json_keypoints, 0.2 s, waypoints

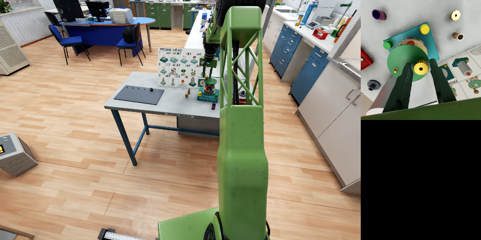R 932 -221 159, 0 0 -100, 56 83 0, 33. Base. Camera 20 176 679, 71 -16 -69, -22 -97 0
{"arm": {"points": [932.4, -221.2, 279.1, 917.0, -243.4, 159.2, 946.7, -199.1, 159.0]}, "base": [0.0, 0.0, 0.000]}

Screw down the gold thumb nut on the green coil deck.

{"arm": {"points": [932.6, -221.2, 279.2, 921.6, -236.8, 159.3, 942.5, -205.8, 159.2]}}
